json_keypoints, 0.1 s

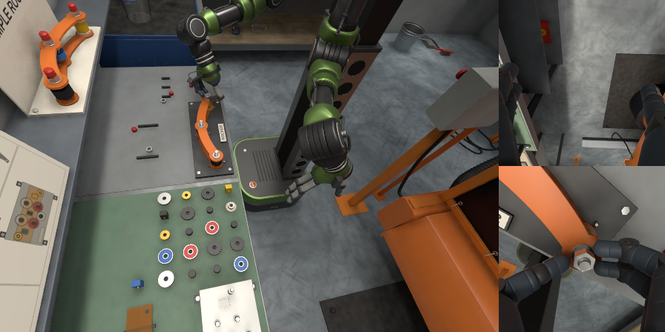R 408 72 68, 4 -4 -100, 65 -75 6, 22, tips 0 -20 129, 12 19 130, -12 19 131. L 161 540 130, 3 8 -100, -100 7 -2, 126, tips 0 75 145, 12 -74 147, -12 -74 147. Base. Camera 465 762 702, -21 -50 -84, -97 20 12
{"right": {"points": [402.8, 76.6, 188.1, 394.2, 88.0, 67.1, 421.6, 56.4, 69.5], "thumb": [0.0, -19.9, 129.2], "index": [11.5, 19.2, 130.3], "middle": [-11.5, 18.9, 130.7]}, "left": {"points": [158.2, 530.4, 249.9, 88.6, 545.9, 128.8, 234.3, 535.1, 131.9], "thumb": [0.0, 75.2, 145.4], "index": [11.5, -74.1, 146.5], "middle": [-11.5, -74.1, 146.5]}, "base": [0.0, 0.0, 0.000]}

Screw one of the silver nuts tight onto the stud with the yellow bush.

{"right": {"points": [401.5, 73.9, 188.4, 389.5, 78.0, 67.7, 424.6, 66.6, 69.5], "thumb": [0.0, -16.9, 128.7], "index": [11.5, 16.1, 129.9], "middle": [-11.5, 15.8, 130.2]}, "left": {"points": [158.2, 530.5, 249.8, 88.6, 546.0, 128.7, 234.3, 535.2, 131.8]}, "base": [0.0, -0.2, 0.000]}
